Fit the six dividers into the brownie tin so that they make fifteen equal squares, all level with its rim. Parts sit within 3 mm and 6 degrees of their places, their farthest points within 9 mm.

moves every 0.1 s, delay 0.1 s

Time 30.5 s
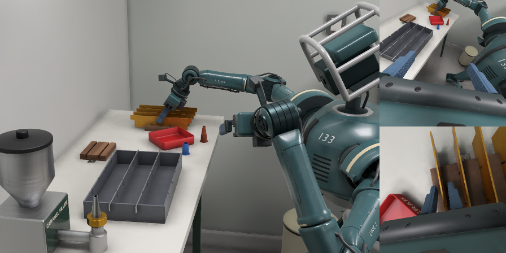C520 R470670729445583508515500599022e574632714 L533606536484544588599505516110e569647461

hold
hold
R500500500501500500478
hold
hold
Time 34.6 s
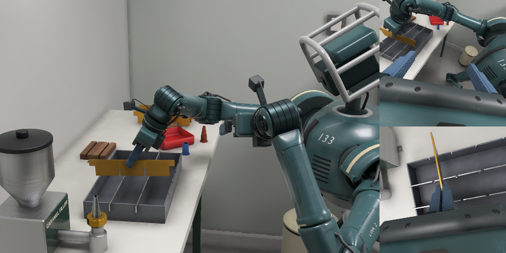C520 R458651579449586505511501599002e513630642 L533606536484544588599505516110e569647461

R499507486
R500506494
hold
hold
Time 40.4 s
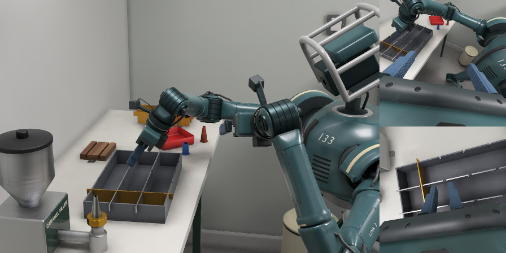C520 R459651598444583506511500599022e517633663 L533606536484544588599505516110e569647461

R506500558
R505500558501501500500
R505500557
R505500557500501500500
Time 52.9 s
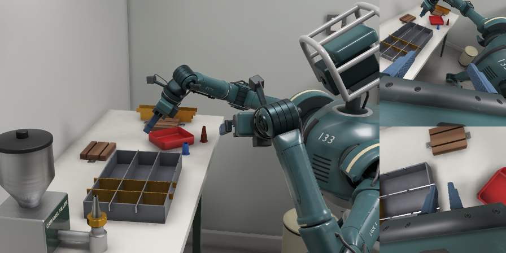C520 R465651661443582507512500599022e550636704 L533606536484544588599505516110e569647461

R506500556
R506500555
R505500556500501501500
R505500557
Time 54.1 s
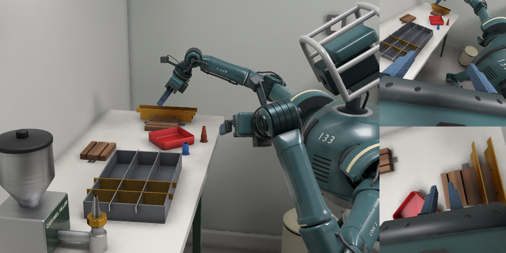C520 R472653735443582508515501599022e573632713 L533606536484544588599505516110e569647461

R504519547
R503526536
R503530523
R501528511
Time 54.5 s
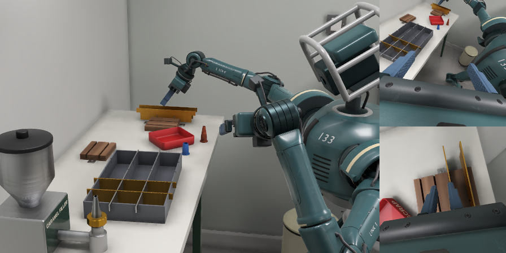C520 R473661750442581509515500599022e571633713 L533606536484544588599505516110e569647461

R500523503
R500515500
R501509500
hold
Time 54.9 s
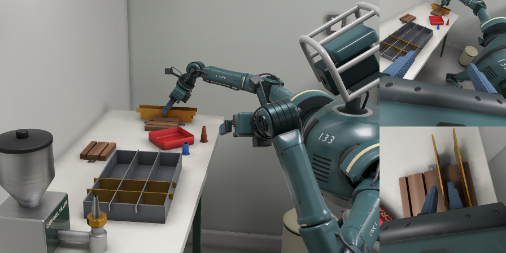C520 R473670751442581509516500599022e572633713 L533606536484544588599505516110e569647461

hold
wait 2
R499500499
hold
R499500499
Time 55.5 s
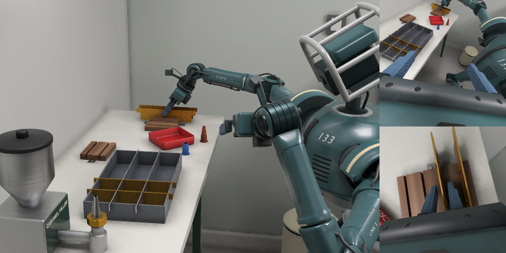C520 R473670751442581509516500599022e572633713 L533606536484544588599505516110e569647461

hold
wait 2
R500500500500500500478
hold
hold
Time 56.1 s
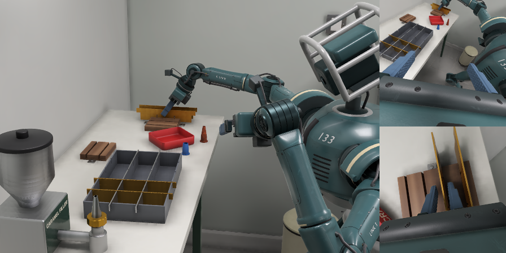C520 R473670751442581509516500599014e572633713 L533606536484544588599505516110e569647461

hold
hold
hold
R500497500
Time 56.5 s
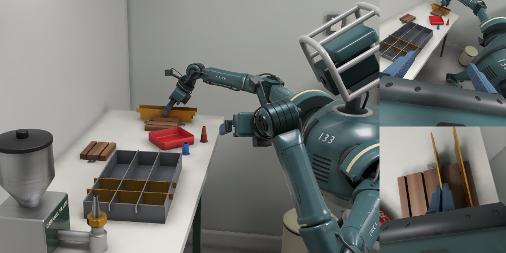C520 R473670751442581509516500599002e572633713 L533606536484544588599505516110e569647461

R500492500
R500483499
R500471498
R499463490
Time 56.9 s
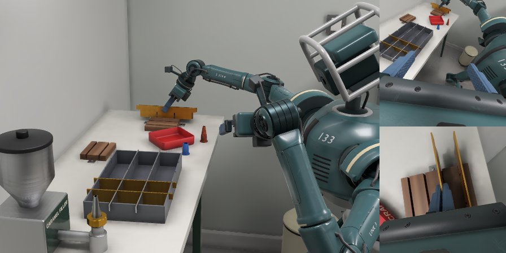C520 R473663751442581509516500599002e571633713 L533606536484544588599505516110e569647461

R498462476
R496468462
R496477453500500499500
R495488448500499499500
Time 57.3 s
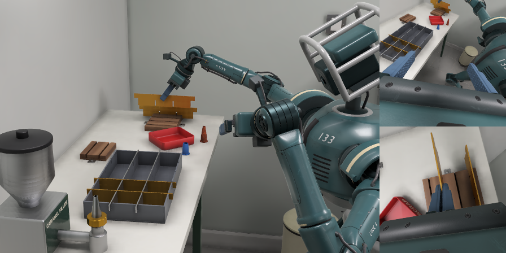C520 R472650737443582510516500599002e571632713 L533606536484544588599505516110e569647461

R495496445
R495499445
R495500445499499499500
R494500444
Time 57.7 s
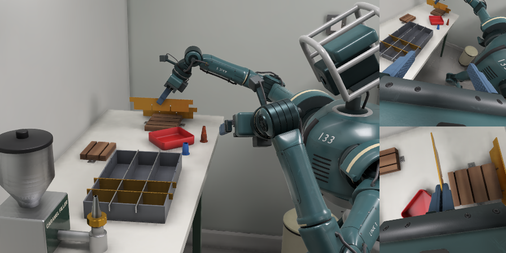C520 R470649713443582509515500599002e571632713 L533606536484544588599505516110e569647461

R494501445e487502496
R495500445500499500500e484500495 Le502499498
R495500445e479501493
R494499445500499499500e474504491
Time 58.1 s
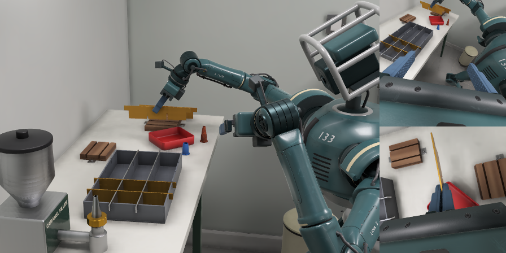C520 R468649690443582508514499599002e564633711 L533606536484544588599505516110e570646460

R494501445e472504489
R495500445e470503486
R495500445499499500500e469504483
R495500444e466501480
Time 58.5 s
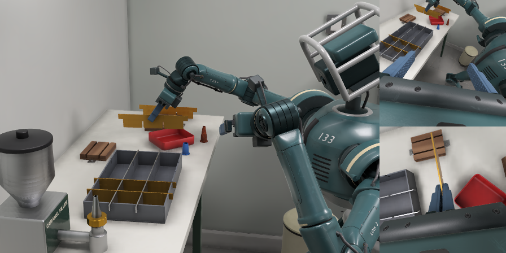C520 R466649667444583507513500599002e551635705 L533606536484544588599505516110e569646460

R495500445500499499500
R495500445500499499500
R494500445
R494501445500499500500
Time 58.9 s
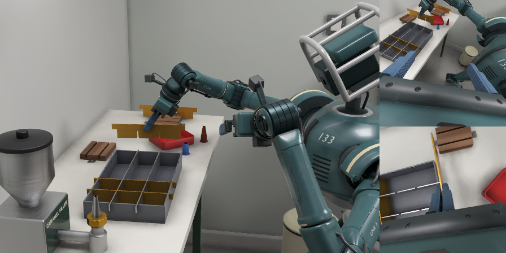C520 R464649644445583507512500599002e537635694 L533606536484544588599505516110e569646460

R495501445
R495503446500499500500
R495505449499499500500
R496508455
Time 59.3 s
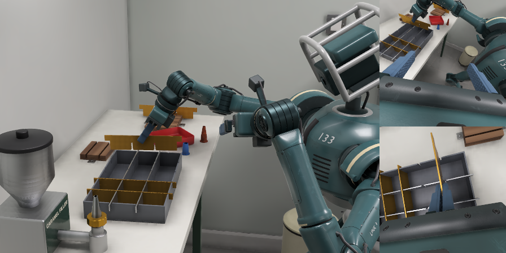C520 R462650621445583506511500599002e525635679 L533606536484544588599505516110e569646460

R497510464
R498511475
R499511487
R500508495
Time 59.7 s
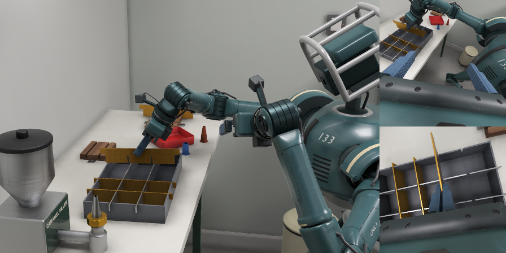C520 R461655609445583505510500599002e521636671 L533606536484544588599505516110e569646460

hold
hold
R500500500
R500500500500500499500
hold
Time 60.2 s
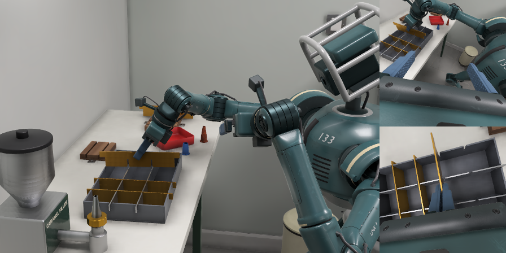C520 R461656609445584505510501599002e520637671 L533606536484544588599505516110e569647460

hold
R500500501
R500503502
R500505502
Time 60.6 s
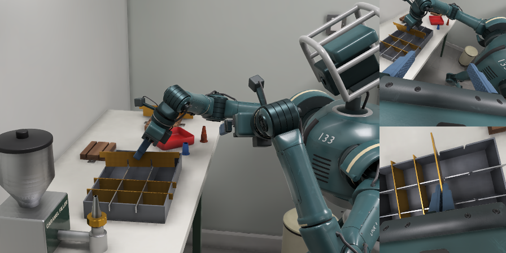C520 R461656609446584505510501599002e521637671 L533606536484544588599505516110e569647460

R501506501
R501506500
R500506500
R500505500
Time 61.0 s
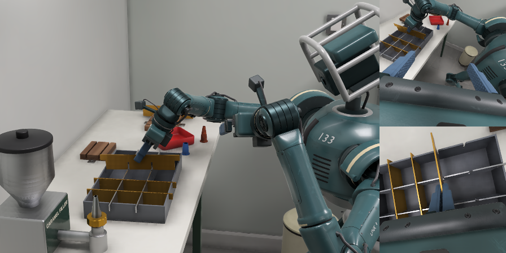C520 R461659610446584505510501599002e521638671 L533606536484544588599505516110e569647460

R500505500
R500506500
R500506500
R500506500
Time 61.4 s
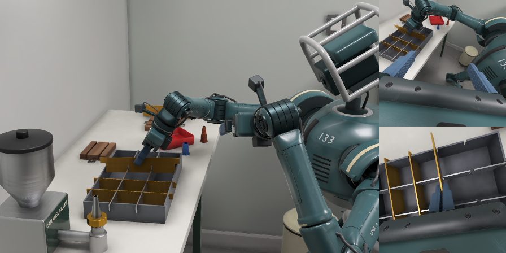C520 R461661610446584505510501599002e521639672 L533606536484544588599505516110e569647460

R499505500
R498505501
R498504501
R499505500
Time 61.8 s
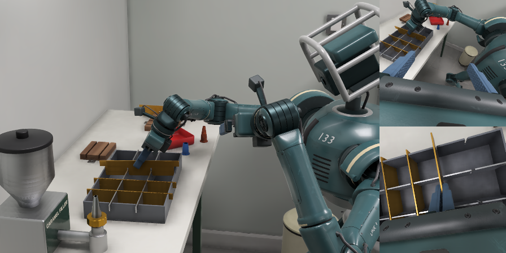C520 R461663610446584505510501599002e521640672 L533606536484544588599505516110e569646460

R499505500
R500506500501500502500
R500505500501500503500
R501506500500500503500
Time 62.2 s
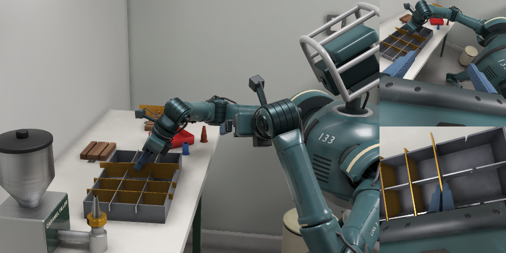C520 R461666610444582506510500599002e522642673 L533606536484544588599505516110e569647460

R501505500
R501506500500500501500
R500505500
R500506500
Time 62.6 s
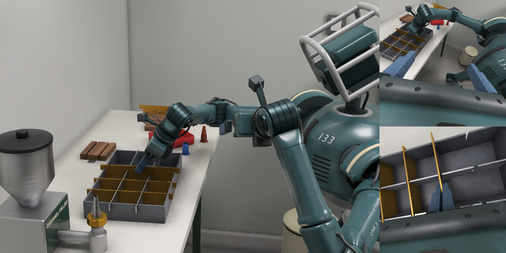C520 R461668610442581506510500599002e522643673 L533606536484544588599505516110e569647460

R500506500
R500506500
R500504500
R500502500
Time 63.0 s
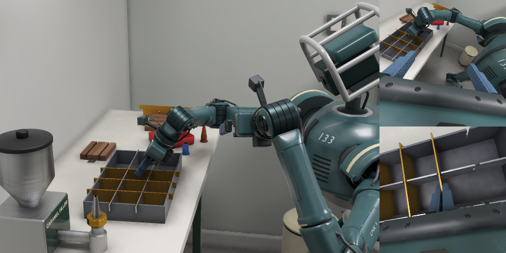C520 R461670610442581506510500599002e523644674 L533606536484544588599505516110e569646460

hold
hold
R500501500500500499520
hold
hold
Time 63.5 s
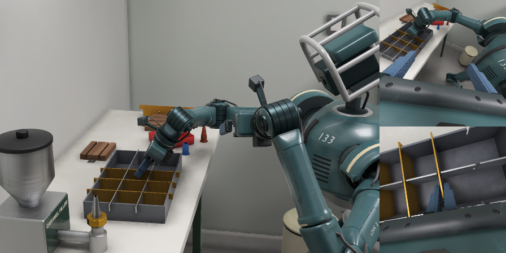C520 R461670610442582506510500599017e523644674 L533606536484544588599505516110e569647460

hold
R500497500
R500491500
R500480502
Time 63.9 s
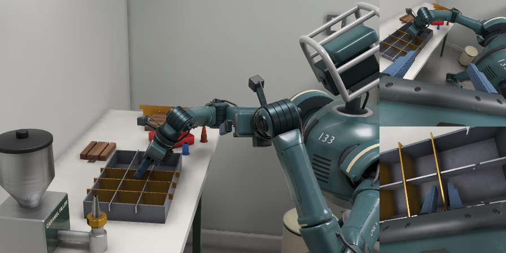C520 R461669610442582506510500599022e522643673 L533606536484544588599505516110e569647460

R501467507
R502462518
R503466535
R505476548
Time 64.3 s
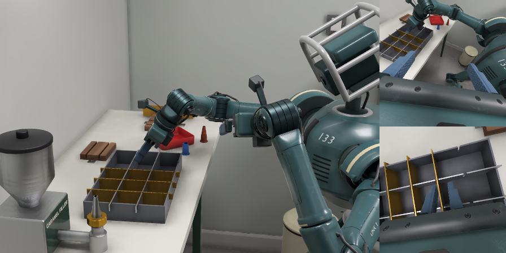C520 R462655617442582506510500599022e524638678 L533606536484544588599505516110e569647460

R506486555500501500500e528493540
R506494557
R505499557
R505501558500501500500
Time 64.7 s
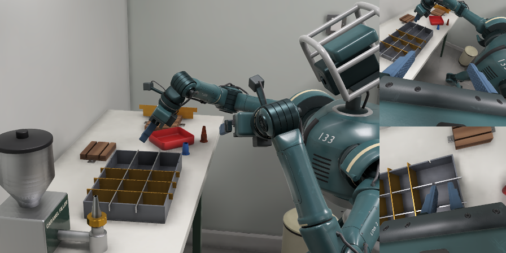C520 R464651644442582506511500599022e537636694 L533606536484544588599505516110e569646460

R506500558
R506500558
R506499558501501501500
R506500557
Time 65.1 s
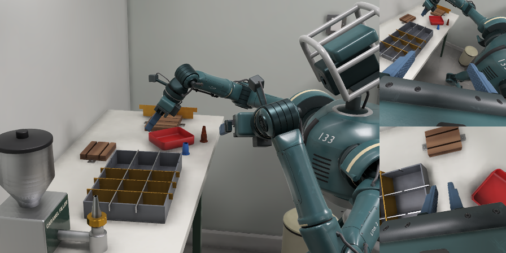C520 R466651665442581507512500599022e552635705 L533606536484544588599505516110e569646460

R506500557
R506500557
R505499557500501500500
R506500557
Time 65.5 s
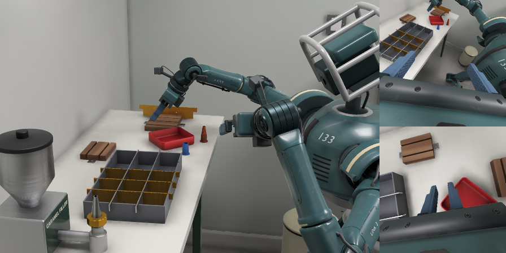C520 R468651690442581508513500599022e566633711 L533606536484544588599505516110e569646460

R506500557
R506500558
R505500557500501501500
R505500557
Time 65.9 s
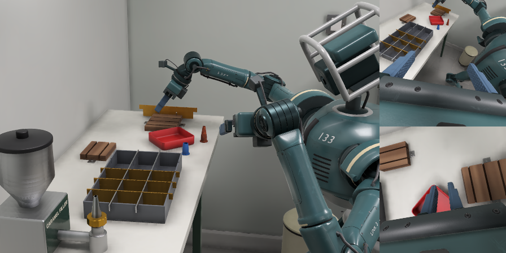C520 R470651714442581508514500599022e574632714 L533606536484544588599505516110e569646460

R506500558
R506500557
R506502557501501500500
R505506556
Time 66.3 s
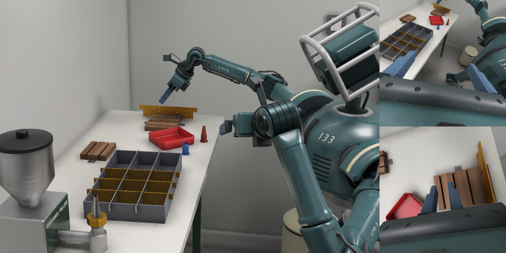C520 R473652738441580509515500599022e574631713 L533606536484544588599505516110e569646460

R505510556
R505518549500501500500
R504526538
R502530525
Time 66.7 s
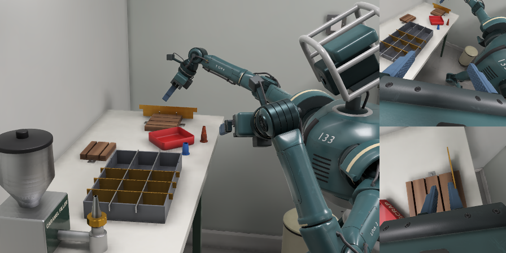C520 R475659759441581509516500599022e566633712 L533606536484544588599505516110e569646460

R500529513
R500525504
R500517500
R500509500
